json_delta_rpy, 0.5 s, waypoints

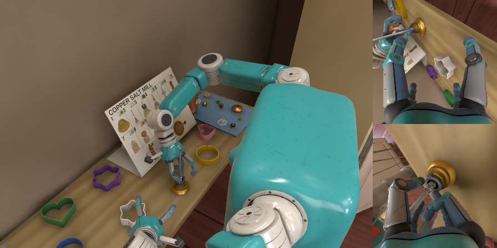R 338 -85 874, -42 16 -89, 7 -98 -20, 22, tips 0 -34 123, -17 0 79, 0 1 119, -43 0 123. L 339 144 910, 28 -77 -58, -66 28 -70, 126, tips 0 73 123, 73 0 123, 0 -73 123, -73 0 123. Base. Camera 56 627 1697, 28 -74 -62, -93 -36 1

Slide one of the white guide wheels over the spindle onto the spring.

{"right": {"position": {"x": -0.2, "y": 1.0, "z": 46.2}, "thumb": {"thumb_x": 0.0, "thumb_y": 0.3, "thumb_z": 0.0}, "index": {"index_x": 0.0, "index_y": 0.0, "index_z": -0.1}, "middle": {"middle_x": 0.0, "middle_y": 0.9, "middle_z": 0.6}, "ring": {"ring_x": -0.5, "ring_y": 0.0, "ring_z": -0.1}}, "left": {"position": {"x": 0.1, "y": 0.1, "z": 0.0}}}
